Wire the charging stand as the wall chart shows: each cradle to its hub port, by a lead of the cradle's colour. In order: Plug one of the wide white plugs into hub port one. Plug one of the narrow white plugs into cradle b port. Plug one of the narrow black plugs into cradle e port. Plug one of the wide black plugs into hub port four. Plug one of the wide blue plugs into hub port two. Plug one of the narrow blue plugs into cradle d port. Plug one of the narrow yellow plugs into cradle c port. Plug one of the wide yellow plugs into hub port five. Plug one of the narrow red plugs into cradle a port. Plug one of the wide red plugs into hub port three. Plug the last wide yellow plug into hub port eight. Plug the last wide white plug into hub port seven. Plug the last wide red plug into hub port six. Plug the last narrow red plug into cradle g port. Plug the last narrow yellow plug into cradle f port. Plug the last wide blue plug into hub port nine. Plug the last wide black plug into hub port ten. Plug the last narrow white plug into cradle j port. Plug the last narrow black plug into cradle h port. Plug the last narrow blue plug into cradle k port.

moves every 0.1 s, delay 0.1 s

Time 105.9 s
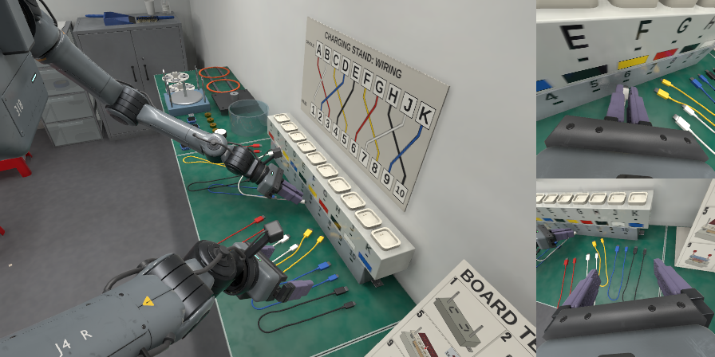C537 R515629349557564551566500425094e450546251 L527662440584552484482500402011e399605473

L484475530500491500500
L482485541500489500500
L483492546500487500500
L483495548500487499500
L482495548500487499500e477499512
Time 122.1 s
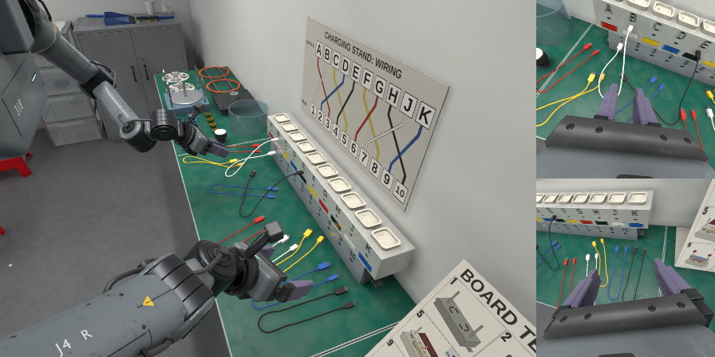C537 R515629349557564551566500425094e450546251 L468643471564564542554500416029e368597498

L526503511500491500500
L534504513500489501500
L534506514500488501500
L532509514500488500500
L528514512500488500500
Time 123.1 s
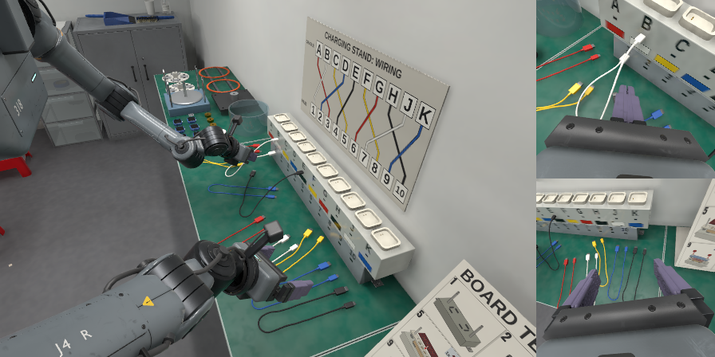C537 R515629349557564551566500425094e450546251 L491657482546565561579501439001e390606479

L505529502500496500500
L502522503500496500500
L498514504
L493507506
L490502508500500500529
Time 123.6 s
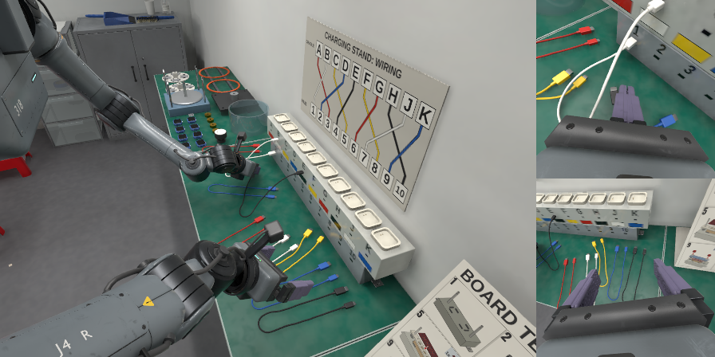C537 R515629349557564551566500425094e450546251 L493670484543564564583500444001e392609471

L494500505
hold
hold
hold
hold
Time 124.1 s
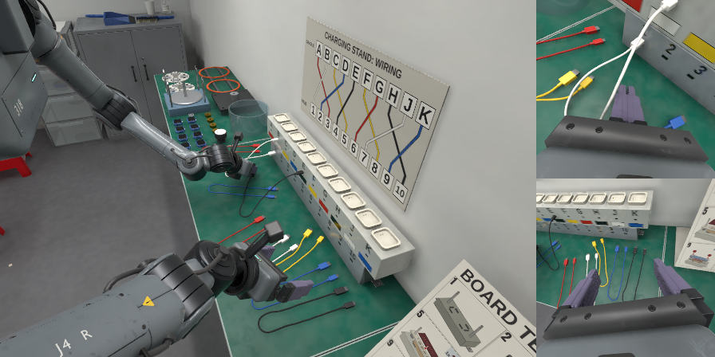C537 R515629349557564551566500425094e450546251 L490671486543564564583500444010e390609472

hold
hold
L500501500
L499505500e499503495
L499509500
hold
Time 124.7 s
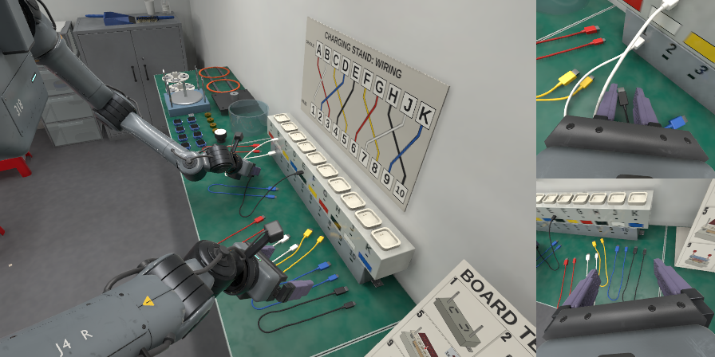C537 R515629349557564551566500425094e450546251 L490672486543564564583500444030e389610471

hold
L500500500
hold
L500501500499500500470
hold
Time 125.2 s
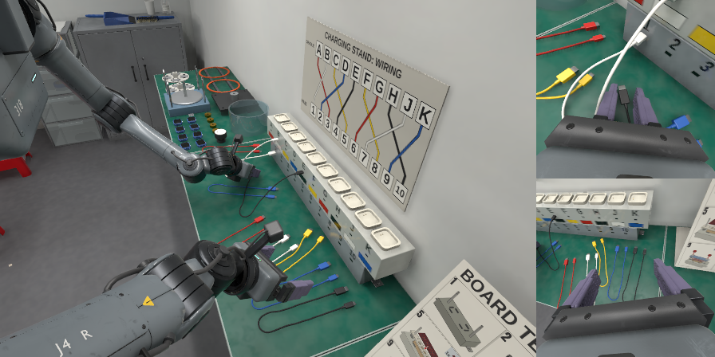C537 R515629349557564551566500425094e450546251 L490673486543564564583500444030e389610471

L500500500
hold
hold
hold
hold
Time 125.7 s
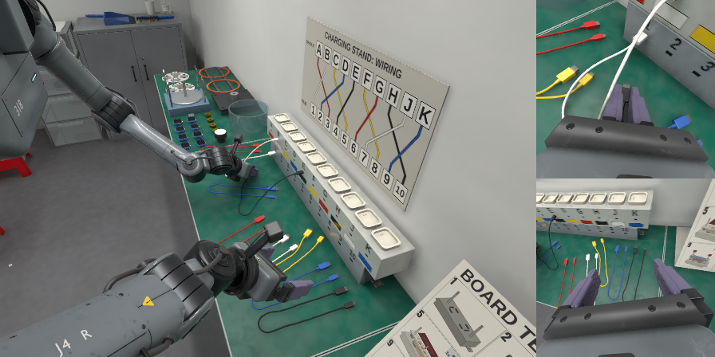C537 R515629349557564551566500425094e450546251 L490674486542565563583500444015e389610471

hold
L496486494501500500500
L493472489
L493463490500501501500
L496456494500503501500
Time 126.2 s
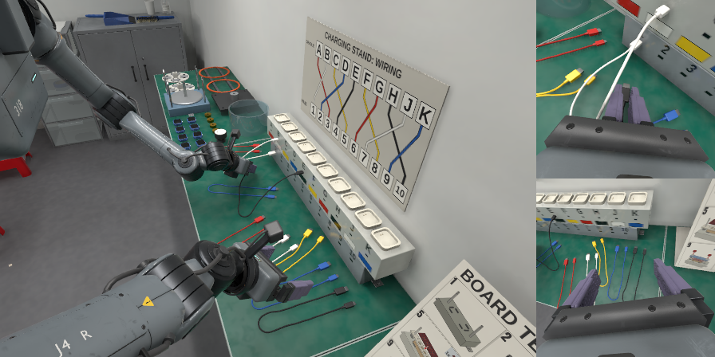C537 R515629349557564551566500425094e450546251 L488665482543564563583500444015e389609473

L499450497500505500500e513475535
L503450498500506500500e516468539
L516462491500511501500
L530476480500516501500
L538490471500518500500
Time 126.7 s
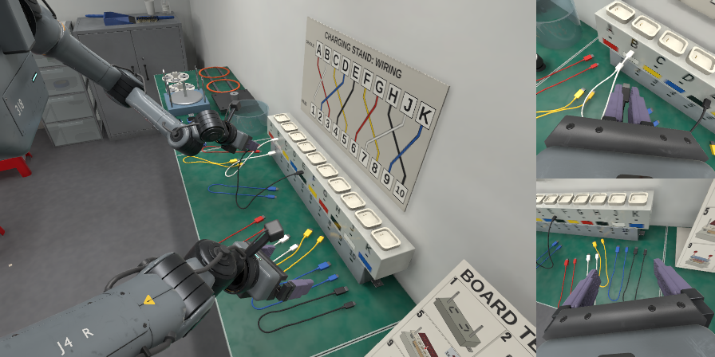C537 R515629349557564551566500425094e450546251 L493642479551565556573501432015e393599488

L543497470500519499500
L543503472500520499500
L538511474500520499500
L524530482499515499500e496512477
L510545492499510499500e493510483
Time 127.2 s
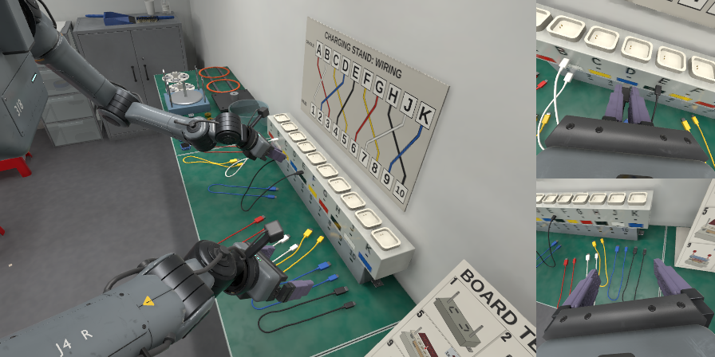C537 R515629349557564551566500425094e450546251 L514644464568564536546501411015e393607474

L502545497500507500500e494507490
L502536500500505500500
L506525502500503500500
L509515503
L506507502
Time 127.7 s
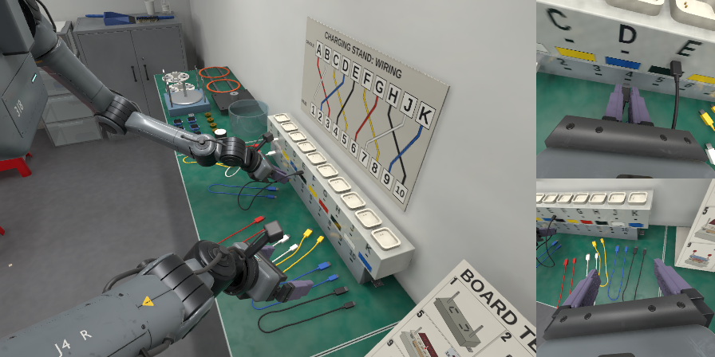C537 R515629349557564551566500425094e450546251 L518663463571564529537500407015e392610468

hold
hold
L500500501
hold
L502500500
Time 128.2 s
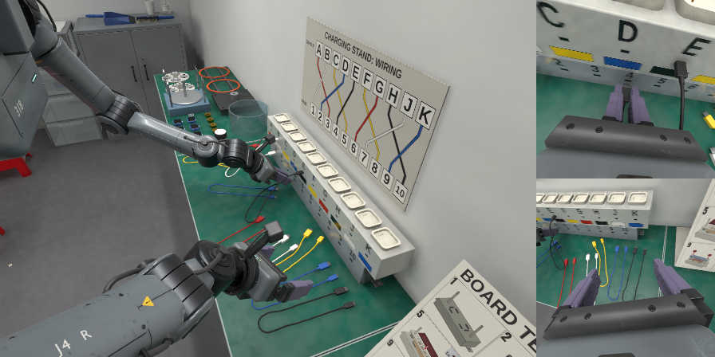C537 R515629349557564551566500425094e450546251 L519665464571565529537500407015e394610467

L503500501499501500500
L504500501
L504500502500500500500
L507499502
L510499503
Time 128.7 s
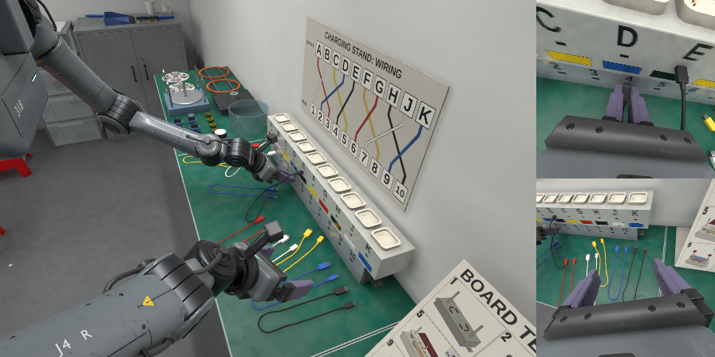C537 R515629349557564551566500425094e450546251 L520665464571565528536500407015e395610467

L512498505
L514498506
L513498506
hold
L507498504
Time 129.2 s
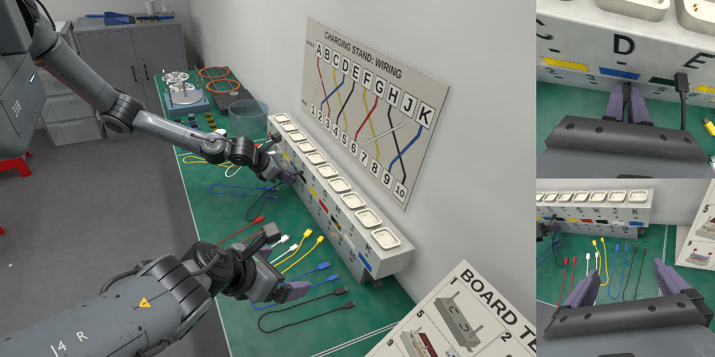C537 R514630349557564551566500425094e450546251 L522665465570566527536500407015e398608466

L502498502
L499498501
L498498500
L498498500
hold
hold
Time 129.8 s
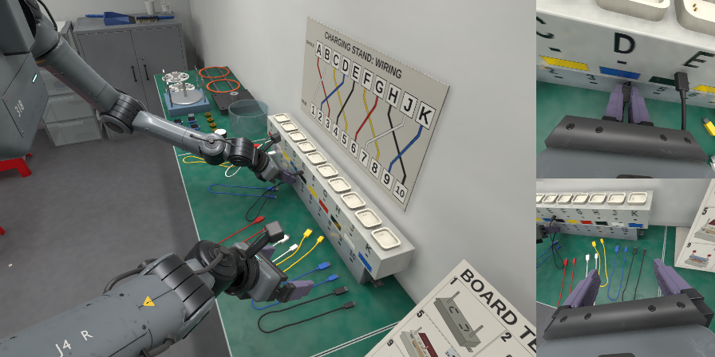C537 R515629349557564551566500425094e450546251 L522665465571565527536500407015e397609467

L497498500500500499515
hold
hold
hold
hold
hold
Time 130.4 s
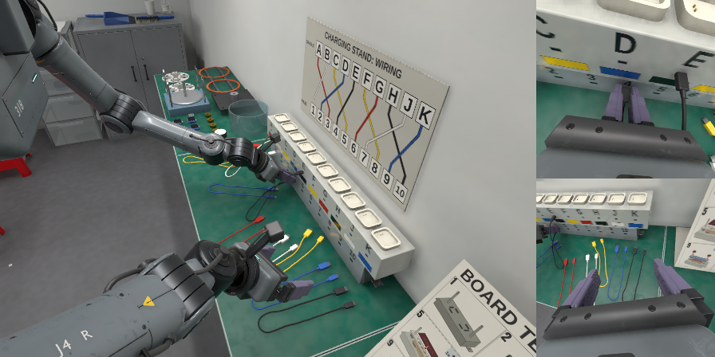C537 R515629349557564551566500425094e450546251 L522665465571564527536499407023e397609467

hold
L501500500
hold
hold
L490491496
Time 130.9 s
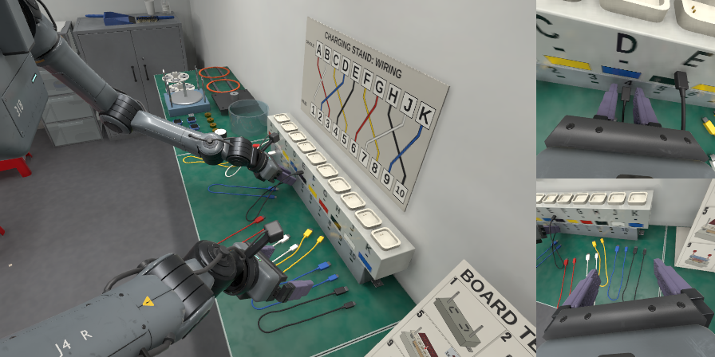C537 R515629349557564551566500425094e450546251 L522664465571564527536499407030e396609467

L479482492e480505507
L472478491e476505509
L472475490
L472474489
L472474490
